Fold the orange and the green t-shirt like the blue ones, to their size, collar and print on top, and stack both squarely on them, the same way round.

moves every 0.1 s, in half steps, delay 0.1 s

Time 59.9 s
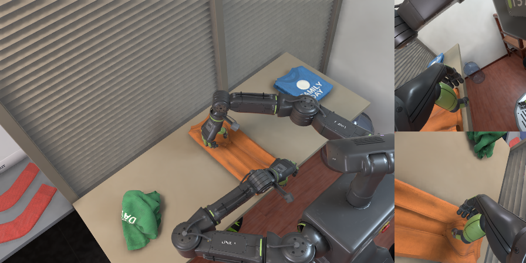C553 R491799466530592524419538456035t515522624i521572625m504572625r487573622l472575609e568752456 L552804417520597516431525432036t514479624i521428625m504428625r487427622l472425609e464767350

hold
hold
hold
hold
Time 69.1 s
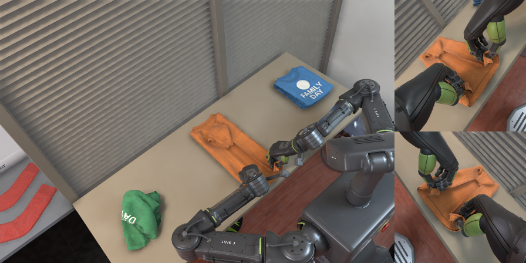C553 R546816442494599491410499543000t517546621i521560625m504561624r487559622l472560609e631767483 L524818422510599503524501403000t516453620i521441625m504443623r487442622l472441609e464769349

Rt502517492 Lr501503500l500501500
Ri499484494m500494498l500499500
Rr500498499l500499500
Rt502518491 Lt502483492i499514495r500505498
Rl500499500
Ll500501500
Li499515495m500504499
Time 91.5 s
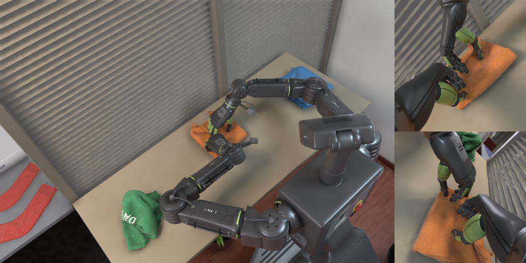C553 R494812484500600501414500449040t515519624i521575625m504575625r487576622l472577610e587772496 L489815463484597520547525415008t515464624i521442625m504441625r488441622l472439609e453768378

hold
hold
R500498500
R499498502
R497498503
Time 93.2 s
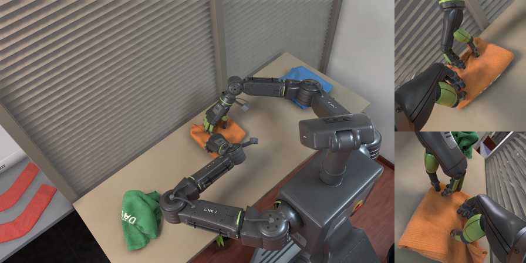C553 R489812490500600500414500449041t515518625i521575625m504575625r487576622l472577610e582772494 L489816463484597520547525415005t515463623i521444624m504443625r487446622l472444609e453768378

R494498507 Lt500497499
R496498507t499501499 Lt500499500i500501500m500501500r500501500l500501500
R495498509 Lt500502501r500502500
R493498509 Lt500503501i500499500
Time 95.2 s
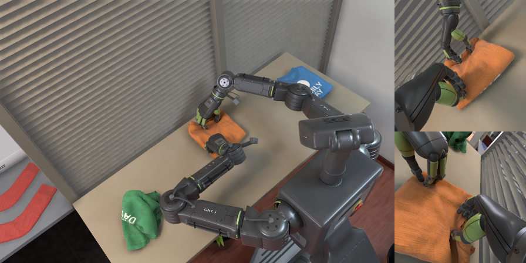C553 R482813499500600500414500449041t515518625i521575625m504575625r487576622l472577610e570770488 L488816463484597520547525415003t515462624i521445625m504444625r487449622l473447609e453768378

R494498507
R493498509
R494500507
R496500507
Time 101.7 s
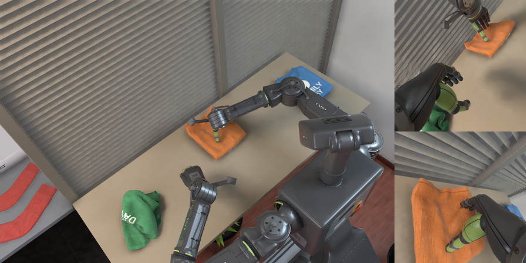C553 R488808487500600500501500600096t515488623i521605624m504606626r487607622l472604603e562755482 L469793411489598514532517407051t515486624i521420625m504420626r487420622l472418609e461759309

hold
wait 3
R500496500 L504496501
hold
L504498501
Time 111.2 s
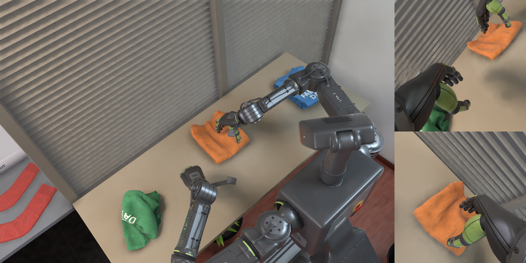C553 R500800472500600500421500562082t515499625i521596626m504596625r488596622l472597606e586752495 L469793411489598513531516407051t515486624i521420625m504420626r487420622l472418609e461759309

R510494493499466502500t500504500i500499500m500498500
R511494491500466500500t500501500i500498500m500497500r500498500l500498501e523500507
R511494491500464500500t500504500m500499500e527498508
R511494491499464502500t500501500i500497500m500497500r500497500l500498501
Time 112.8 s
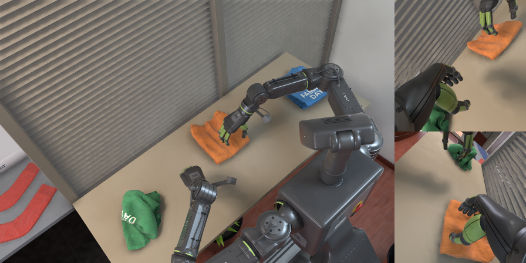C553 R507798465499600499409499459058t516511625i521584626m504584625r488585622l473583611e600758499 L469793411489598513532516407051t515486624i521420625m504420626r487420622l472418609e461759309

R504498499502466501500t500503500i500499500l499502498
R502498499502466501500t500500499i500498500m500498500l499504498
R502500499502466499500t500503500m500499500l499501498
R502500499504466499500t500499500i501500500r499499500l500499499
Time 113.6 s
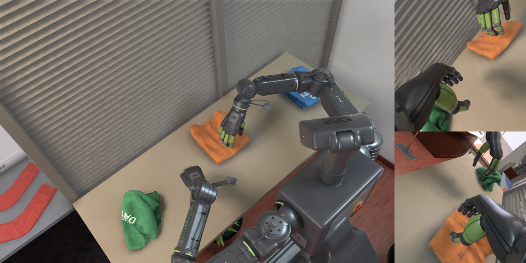C553 R507799465499600503441502419053t515513624i521581626m504582625r487581622l473583609e592763498 L469793411489598513532516407051t515486624i521420625m504420626r487420622l472418609e461760309

R502502499504468501500t500504500i500498500m500498500e473494492
R502502499504466501500t500499500i500499500m500499500r500499500
R502500499504466501500t500504500i500497500
R502502499504468499500t500501500i500499500r500498500l500499500
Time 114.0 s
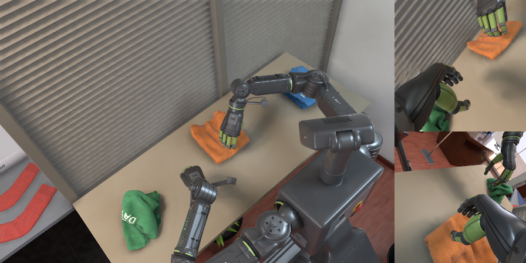C553 R507799465498600506463505407049t515516624i521579625m504581625r488580622l473582609e587762496 L469793411489598513532516407051t515486624i521420625m504420626r487420622l472418609e461759309

R501504498506468500500t500499500m500498500
R501504498506466502500t500499500m500499500l500498500
R502502499504466501500t500499500i500499500m500498500
R502502499504468499500m500499500r500499500
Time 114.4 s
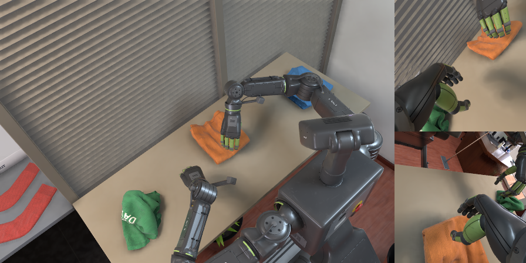C553 R506800465496600509488508401047t515516624i521578625m504579625r488579622l473581609e581763494 L469793411489598513532516407051t515486624i521420625m504420626r487420622l472418609e461759309

R502504499504468499500t500505500i500497500m500499500
R501504496504468499500t501500500i500499500r500498500l500499500
R501504496504466501500t500504500i500498500m500498500
R501504498504466501500t500499500i500499500m500499500l500498500e475490487
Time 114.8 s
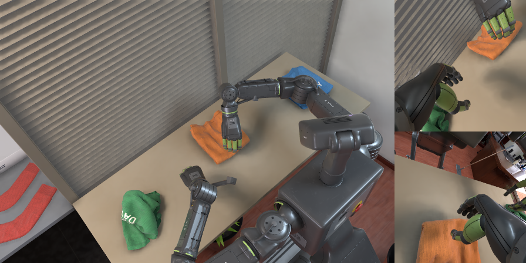C553 R506802464494599511512511401044t515518624i521576625m504578625r488577622l473580609e575763491 L469793411489598513532516407051t515486624i521420625m504420626r487420622l472418609e461759309

R502506499504468499500t500504500i500497500m500499500r500499500
R502506499506468500500t499500500i500499500r500499500
R501504498504468501500m500498500
R501504498504468501500t500499500m500499500r500499500l500499500
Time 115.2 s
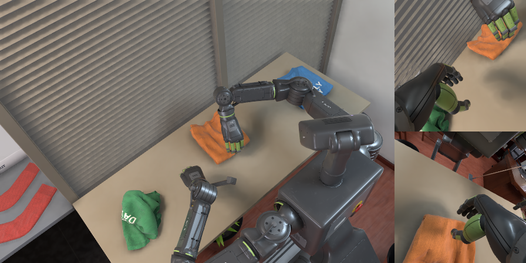C553 R506803464491599512536515408040t515520624i521574625m504577625r488576622l473578609e570762488 L469793411489598513532516407051t515486624i521420625m504420626r487420622l472418609e461760309

R502506499504472499500m500498500e483488487
R502504499504478499500e488476490
R502500499502486501500
R502500499500492500500
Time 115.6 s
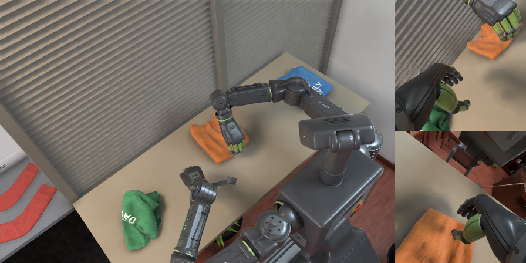C553 R505804464489599513553517417040t515519624i521574625m504575625r488576622l473577609e567759486 L469793411489598513531516407051t515486624i521420625m504420626r487420622l472418609e461759309

R502500499500496500500
hold
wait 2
R502500501
R502504501498498499500
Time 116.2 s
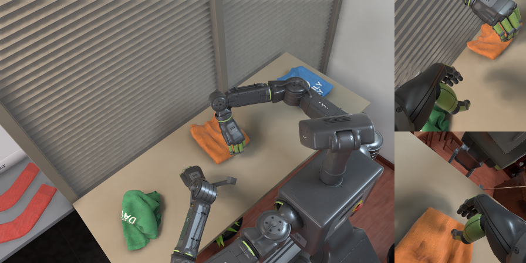C553 R505805463489599513555517418040t515519624i521574625m504575625r488576622l473577609e566759485 L469793411489598513532516407051t515486624i521420625m504420626r487420622l472418609e461759309

R500510500497498497500
R498516499497496497500
R498520499495496496500
R498520499495498496500
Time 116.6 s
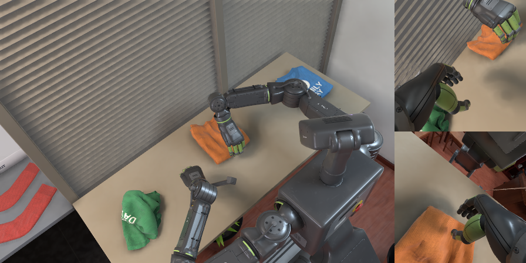C553 R505807463490599511557514419040t515519624i521574625m504575625r488576622l473577609e565761484 L469793411489598513532516407051t515486624i521420625m504420626r487420622l472418609e461759309

R500518500497498497500
R502520501499498498500
R502520501
R502518499
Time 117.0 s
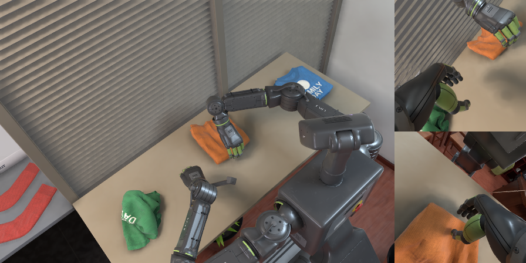C553 R504812463493599508559510420040t515519624i521574625m504575625r488576622l473577609e563764483 L469793411489598513532516407051t515486624i521420625m504420626r487420622l472418609e461759309

R502512499
R504508501
hold
hold
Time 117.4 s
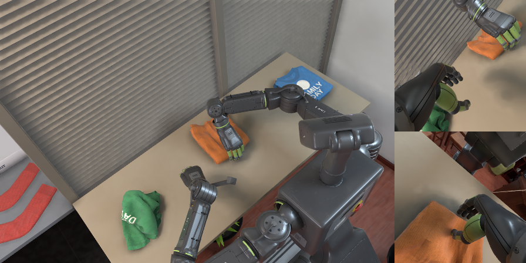C553 R504815463493599508559510420040t515519624i521574625m504575625r488576622l473577609e563766483 L469793411489598513532516407051t515486624i521420625m504420626r487420622l472418609e461759309

R502498499
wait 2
R502500501
R502502501
R502504501
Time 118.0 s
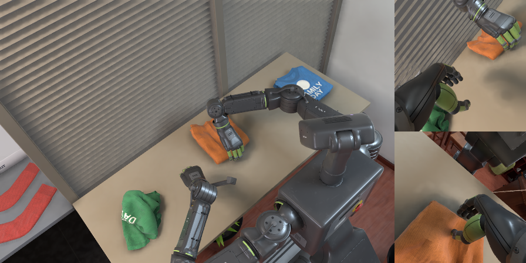C553 R504816464493599508559510420040t515519624i521574625m504575625r488576622l473577609e563766483 L469793411489598513532516407051t515486624i521420625m504420626r487420622l472418609e461759309

R502506501
hold
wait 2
Rr500495500l500495500
Rt500505500i500497500m500499500r500494500l500494500
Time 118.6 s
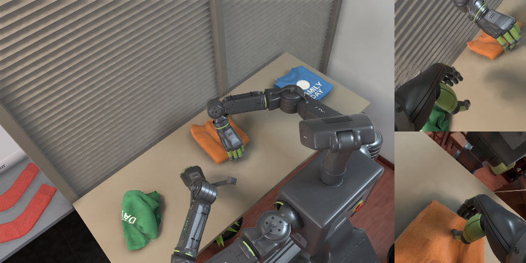C553 R504816464493599508559511420040t515520624i521574625m504575625r488576622l473577609e563766483 L469793411489598514532517407051t515486624i521420625m504420626r487420622l472418609e461759309

Rt500510498i500495499m500497499
Rt501514497i500492499m500496499r500497500
R502504499t501516497i500493499m500495499r500498500l500498500
Rt501516497i500493499m500496500r500498500l500497500
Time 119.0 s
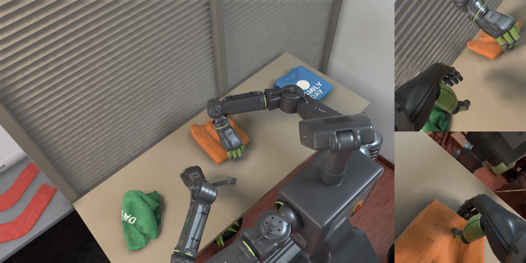C553 R504816464493599508559511420034t515523624i521571625m504573625r488570622l472572609e563766483 L469793411489598513532516407051t515486624i521420625m504420626r487420622l472418609e461759309

Rt501514497i500494499m500496500r500497500l500497500
Ri500495499m500496499r500496500l500496500
Rt501507499m500496500r500496500l500496500
R504504499t500504499r500496500l500496500
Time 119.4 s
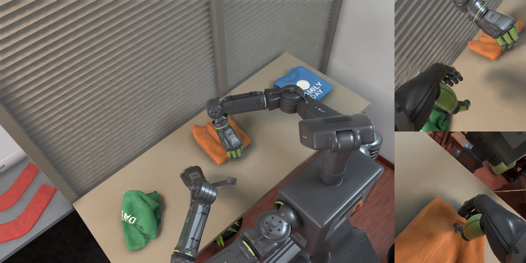C553 R504816464493599508559511420013t516536621i521562624m504567624r488566622l472568609e563766483 L469793411489598513532516407051t515486624i521420625m504420626r487420622l472418609e461759309

Rt500502500i500499500
Rt500500501r500497500l500497500
Rt500501500
Ri500498500m500499500r500498500
Rt500503499m500498500
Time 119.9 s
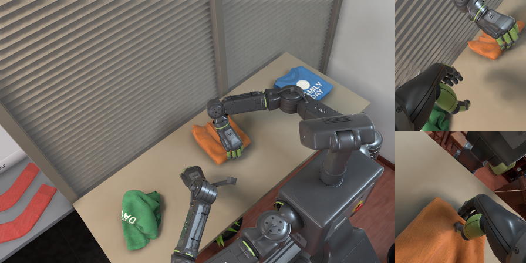C553 R504816464493599508559511420012t516536622i521562624m504564624r488561622l472562609e563766483 L469793411489598514532517407051t515486624i521420625m504420626r487420622l472418609e461759309

Rt501509497i500495499m500497499
Rt501513496i500492498m500496499r500498499l500499500
Rt502518493i500490497m500495498
Rt502518493i499490497m500495499l500499500
Rt502517493i499490497m500495499r500498500l500498500
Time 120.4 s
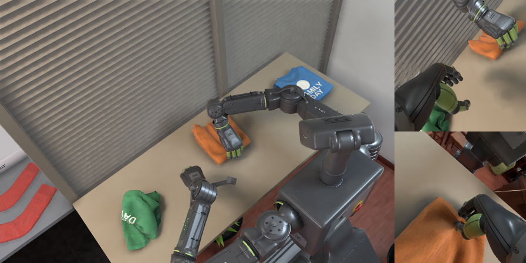C553 R504816464493599508559511420003t516541621i521558624m504561624r488560621l472562609e563766483 L469793411489598513532516407051t515486624i521420625m504420626r487420622l472418609e461759309

Rt503517493i499489496
Rt503518492i500488496m500494498r500497500l500497500
Ri500487496r500497500
Rt503519492
Ri499486495m501494498r500498500l501499500
Rt503520491m501493498r500497500l501498500
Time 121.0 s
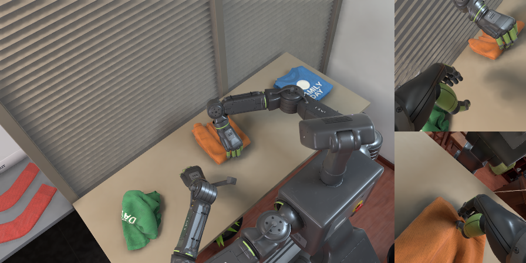C553 R504816464493599508559510420001t515543621i521558625m504559624r488557622l472558609e563766483 L469793411489598514531516407051t515486624i521420625m504420626r487420622l472418609e461759309

hold
Ri498485494
Rt503520490m500493497l500499500
hold
hold
hold
Rr500498500
Rt503521490
hold
hold
Ri500484494
hold
Rl500499500
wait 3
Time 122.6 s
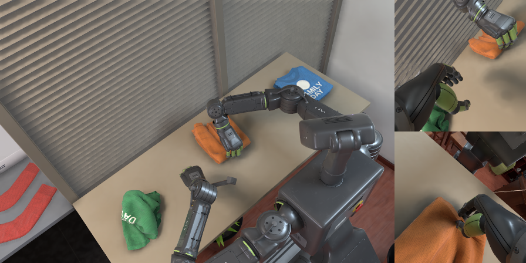C553 R504816464493599508559510420000t515543622i520558625m504557624r488554622l473554609e563766483 L469793411489598514532516407051t515486624i521420625m504420626r487420622l472418609e461759309

hold
R502502499
R502496499502500501500
R502486501503500503500
R502476501505500504500
R504466501505500505500m500493498
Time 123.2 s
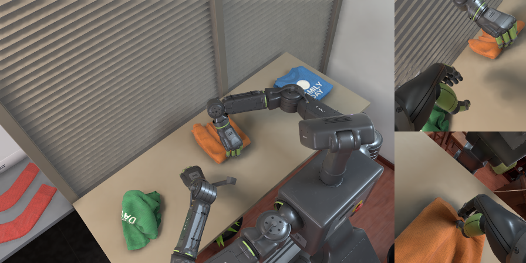C553 R504814464492599509559513420000t515543622i520558625m504557624r488553622l473554609e563765483 L469793411489598513532516407051t515486624i521420625m504420626r487420622l472418609e461759309

R504458501507500506500
R502454501509500507500t503521490i500484494
R502452501509502507500t503522490r500499499
R502452501507502504500i499484494l500499500e500460500
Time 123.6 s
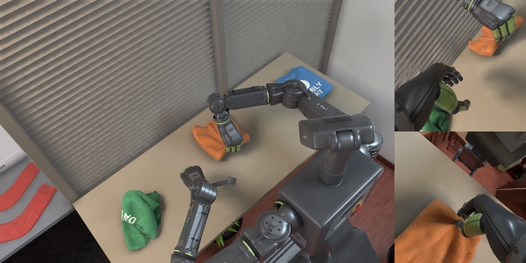C553 R504806464488598515558519421000t515543622i521557625m504556625r488553622l473554609e564761484 L469793411489598513532516407051t515486624i521420625m504420626r487420622l472418609e461759309

R501454502505500504500m501493497r500499500e501452498
R499454502t503522489i498483493r500499500e502454494
R501454504503500503500l500499500
R499452504505500504500
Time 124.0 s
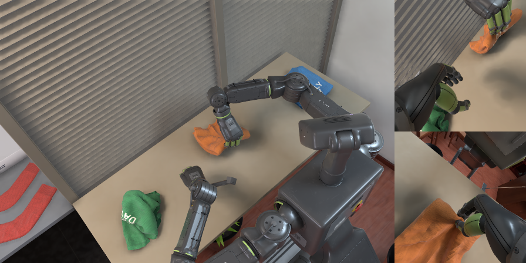C553 R503796465485597518557523421000t515544622i520558625m505556625r488551622l473553609e565752484 L469794411489598513532516407051t515486624i521420625m504420626r487420622l472418609e461759309

R499452504505500505500
R498456506505500504500e500466492
R498458506503500503500e501458490
R499462504503500503500e499464489
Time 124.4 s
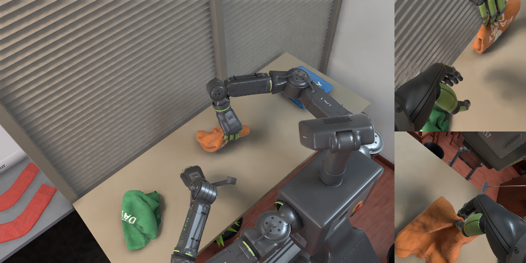C553 R502786466482596522557528422000t515544622i520558625m505556625r488551621l472553609e565745483 L469793411489598513532516407051t515486624i521420625m504420626r487420622l472418609e461759309

R499470504503500503500
R501478502
R501486502
hold
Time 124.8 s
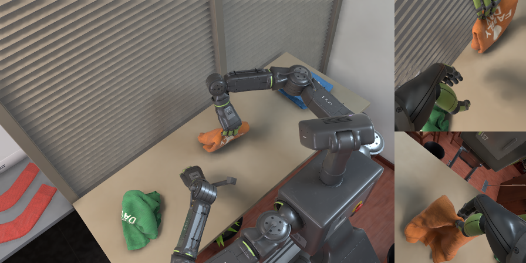C553 R502781467481595523556530423000t515544622i520558625m505556625r488551621l472553609e565740481 L469793411489598513532516407051t515486624i521420625m504420626r487420622l472418609e461759309

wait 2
R504496499
R504488499e500490500 L502488499e501490498
R504474499e500474500 L502472499e501476498
R502458501e499460498 L504458501e500460500
